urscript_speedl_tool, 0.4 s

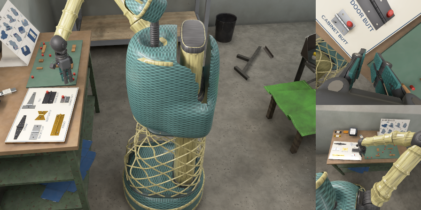R -521 1130 1484, 0 100 -1, -60 1 80, 24. Base. Camera 1208, 0 67 74, 100 0 0

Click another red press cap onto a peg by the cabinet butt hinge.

speedl(in_tool([-0.094, 0.097, 0.003, 0.00, 0.00, 0.00]), a=5)
rq_move(200)
set_base([0.000, 0.000, 0.000])
